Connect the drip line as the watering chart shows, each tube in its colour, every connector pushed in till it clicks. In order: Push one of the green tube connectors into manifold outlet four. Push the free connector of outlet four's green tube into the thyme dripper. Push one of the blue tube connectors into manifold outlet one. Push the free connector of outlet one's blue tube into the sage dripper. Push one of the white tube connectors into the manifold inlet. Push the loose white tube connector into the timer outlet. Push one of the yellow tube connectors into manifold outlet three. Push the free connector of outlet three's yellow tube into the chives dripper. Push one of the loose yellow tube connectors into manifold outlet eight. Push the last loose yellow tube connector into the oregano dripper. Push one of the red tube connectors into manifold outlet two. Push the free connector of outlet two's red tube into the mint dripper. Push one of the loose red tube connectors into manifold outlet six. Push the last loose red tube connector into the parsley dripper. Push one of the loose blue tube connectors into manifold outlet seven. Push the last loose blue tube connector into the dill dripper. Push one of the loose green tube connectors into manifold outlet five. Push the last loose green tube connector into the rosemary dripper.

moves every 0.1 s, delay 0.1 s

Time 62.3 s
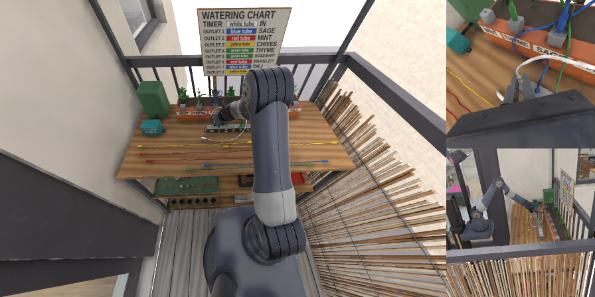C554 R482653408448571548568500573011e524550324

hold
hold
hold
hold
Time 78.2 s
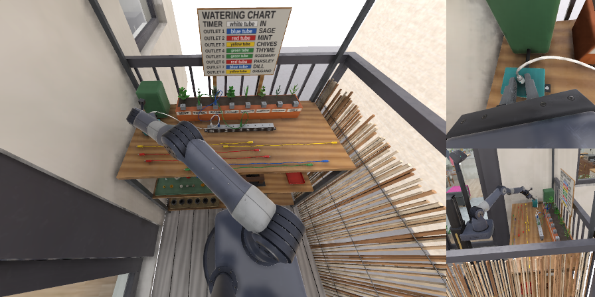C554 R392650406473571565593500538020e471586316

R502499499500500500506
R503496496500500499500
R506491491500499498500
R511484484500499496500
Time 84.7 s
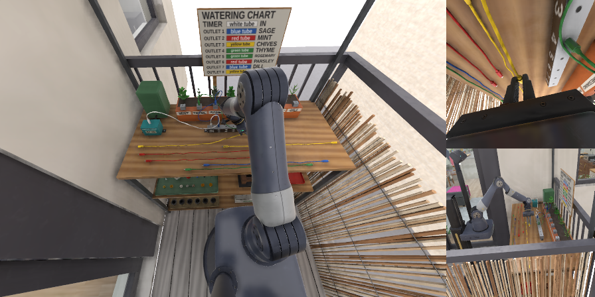C554 R537654386546589502496500600011e523549322

R493484506500510523500
R492481508501511528500
R492480509502511530500
R491479509503512530500
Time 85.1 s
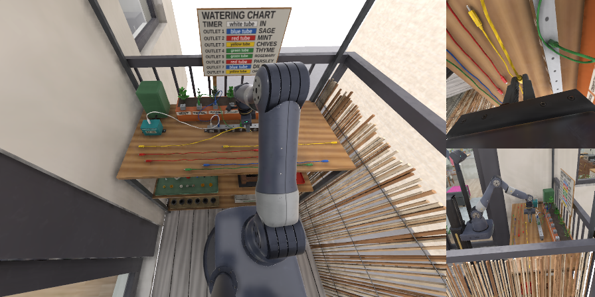C554 R534647389513599499510500599011e532545319

R491480508504512529500
R490482510506513527500
R488485513507516526500
R485491517508519523500
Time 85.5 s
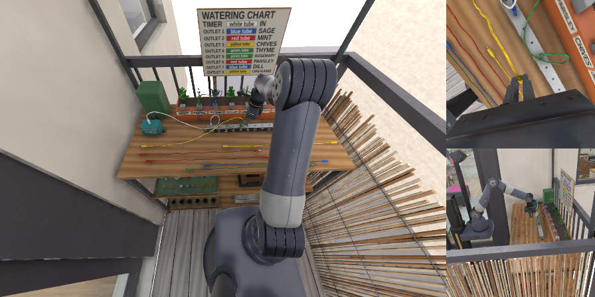C554 R528638394469594511533500594011e541542315

R483495520508522519500
R482498521509524517500
R481501522511525516500
R482510520511523514500
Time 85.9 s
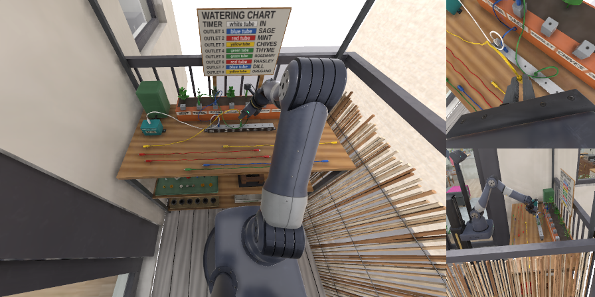C554 R521638403456583534561500580011e542541314

R485520516510520511500
R489531511507516507500
R493537507505512504500
R496531504503507502500
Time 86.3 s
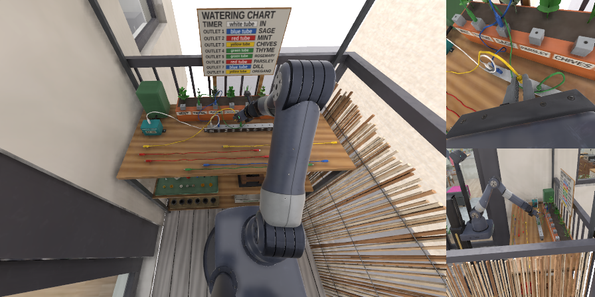C554 R516649409456572554578500563011e539546320

R499520500
R500509499501501500500
hold
hold
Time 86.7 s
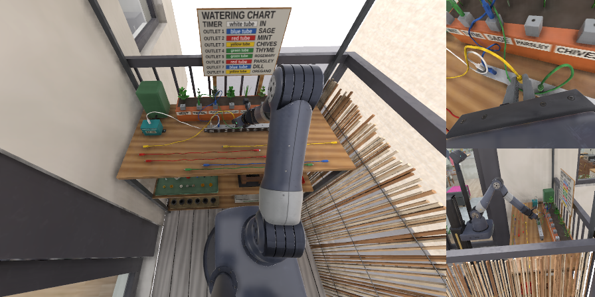C554 R515654409458571557580500560011e539548323

hold
hold
hold
hold
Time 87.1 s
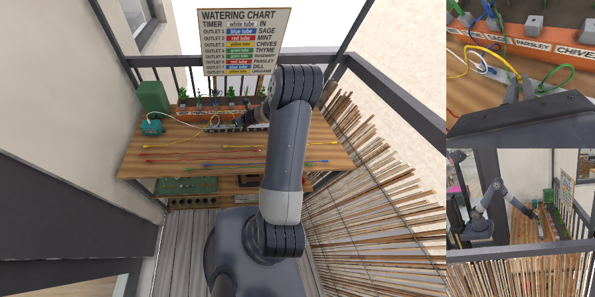C554 R515654409458571556580500560011e539548323

R499500500
hold
R500500500
hold
